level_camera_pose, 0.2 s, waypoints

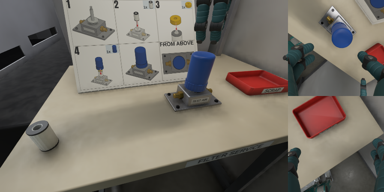R 392 82 247, 13 93 35, 95 -1 -32, 126, tips 0 -75 146, 12 74 147, -12 74 147. L 137 32 271, 10 100 -1, 58 -5 81, 80, tips 0 49 145, 12 -48 147, -12 -48 147. Base. Head 0 35. Camera 220, 0 58 82, 100 0 0
R598520312513593535595499468126t500500500i500500500m500500500 L534508318510600499558495581080t500500500i500500500m500500500 B500500500 E500500

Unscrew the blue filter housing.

R598521312 L535511318500600500578500563080t500500501
